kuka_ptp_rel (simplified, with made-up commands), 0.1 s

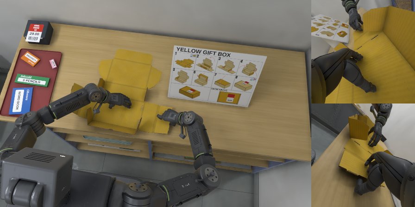R joints 30 51 -52 76 109 -52 -82, 475 -253 4, 4 15 -99, 27 95 16, 28, tips 13 12 90, 13 68 91, 5 36 62, -8 34 55, -18 33 50. L joints 44 20 -66 74 71 -50 -40, 508 -8 13, 1 -3 -100, -23 97 -3, 81, tips 13 9 103, 18 -89 104, 3 -90 105, -11 -90 102, -24 -87 86. Torso joints 840. Base. Camera 76 -267 1303, 35 6 -93, 18 -98 0

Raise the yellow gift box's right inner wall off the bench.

R: PTP_REL {A1 -0.19, A2 0.75, A3 0.59, A4 1.77, A5 0.45, A6 0.12, A7 0.74}
L: SET_middle({middle_x -0.9, middle_y 0.3, middle_z -0.5})
